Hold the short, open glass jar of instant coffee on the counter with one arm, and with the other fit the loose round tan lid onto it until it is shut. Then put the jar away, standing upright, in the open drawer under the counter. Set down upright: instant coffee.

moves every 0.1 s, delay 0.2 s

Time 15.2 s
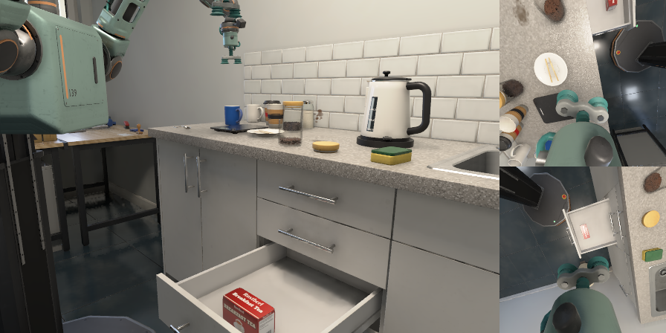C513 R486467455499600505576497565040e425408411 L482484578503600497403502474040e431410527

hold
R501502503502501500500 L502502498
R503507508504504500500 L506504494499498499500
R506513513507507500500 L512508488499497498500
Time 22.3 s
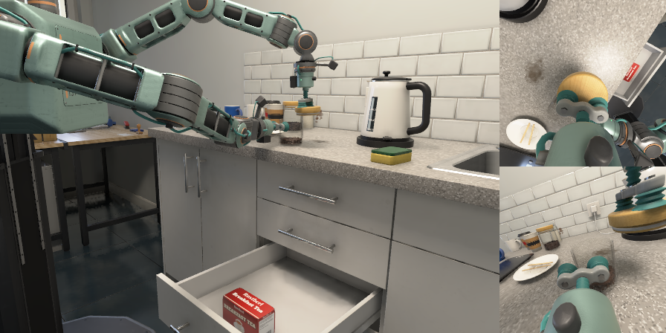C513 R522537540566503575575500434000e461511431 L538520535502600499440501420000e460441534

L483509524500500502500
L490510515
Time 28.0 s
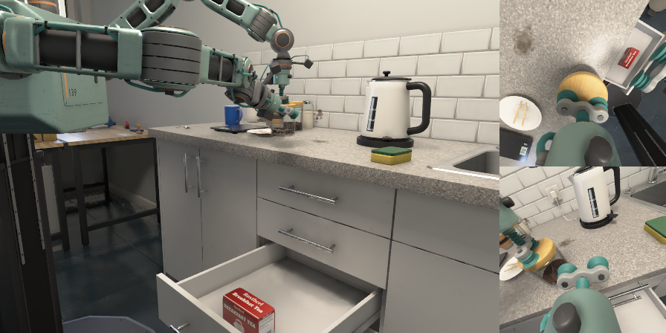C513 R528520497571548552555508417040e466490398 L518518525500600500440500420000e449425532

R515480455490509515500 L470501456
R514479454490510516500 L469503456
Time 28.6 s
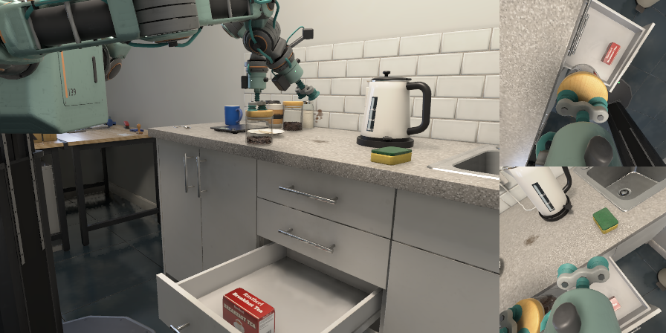C513 R537508471559576528538504408040e465470398 L501524500500600500440500420000e442420519

R510485469493507510500e492465518 L493550490e526528502
R507489479495505507500e494476516 L497552496e528533502
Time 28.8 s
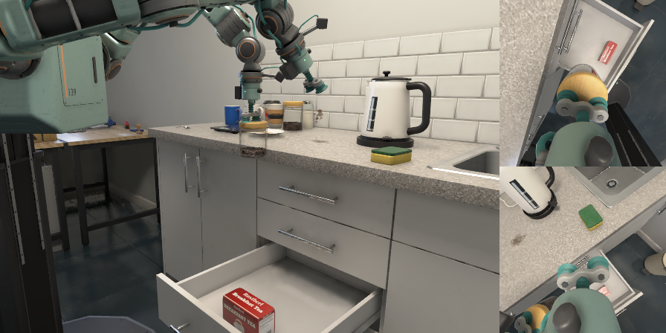C513 R540505462552583520533502406040e464461402 L498533496499600500440500420000e446424518

R503494490 L499552500e526535498
L500553500e524537496
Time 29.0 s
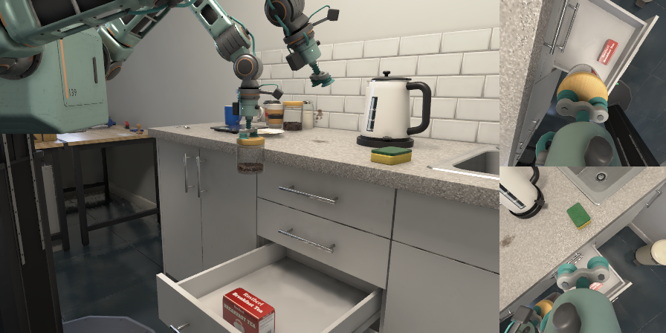C513 R542502458548586515529500404040e463456405 L497545494499600500440500420000e452431518

L500553500e525542503
L500553500
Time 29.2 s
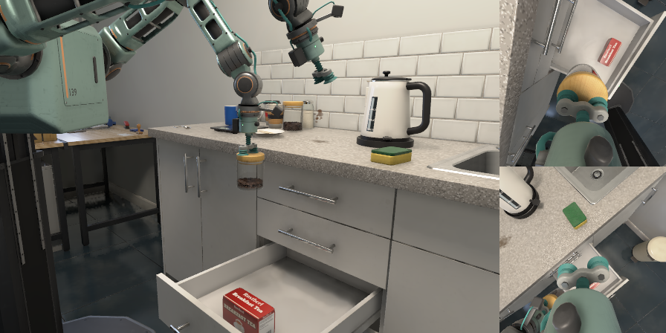C513 R542502457547587514529500404040e462455405 L497556494499600500440499420000e458439517

L500553501
L500553501
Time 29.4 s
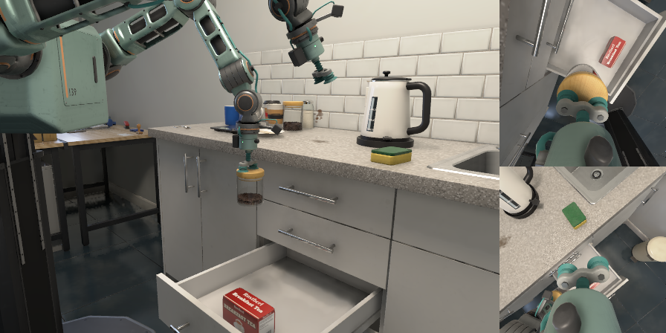C513 R542502457547587514529500404040e462455405 L497571494499600500440499420000e462449518

L499553500
L500553500e512550503
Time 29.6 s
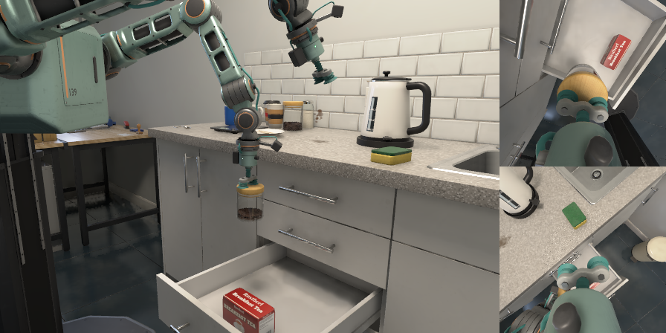C513 R542502457547587514529500404040e462455405 L497580494499600500440499420000e466458517

L500553501e509551504
L500552502
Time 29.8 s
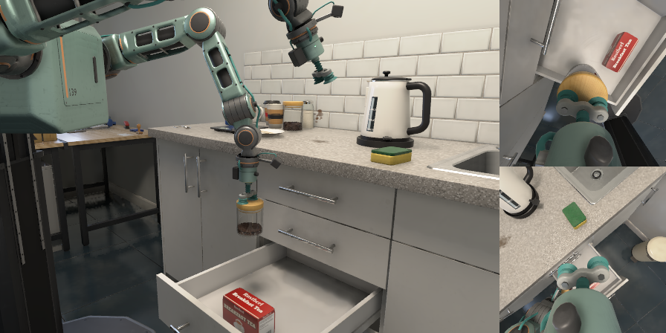C513 R542502457548587514529500404040e462455405 L497591494499600500440499420000e468469517

L500553501
L500552500
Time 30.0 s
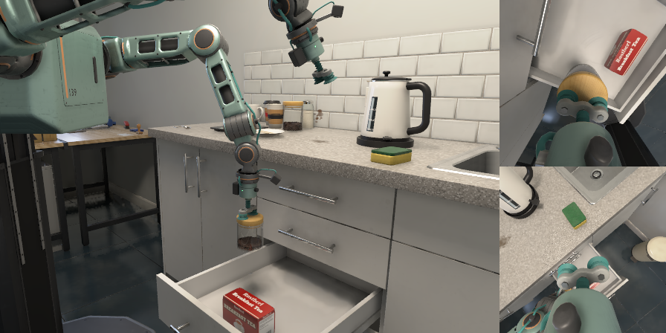C513 R542502457547587514529500404040e462455405 L497606494499600500440499420000e470480517

L500550500
L500546500
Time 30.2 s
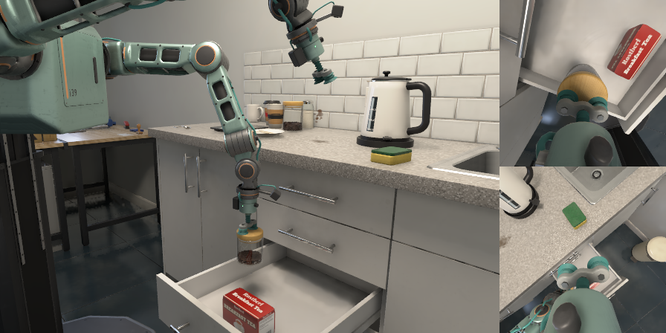C513 R542502457548587514529500404040e462455405 L497615494499600500440499420000e469492516

L500536500
L500523500
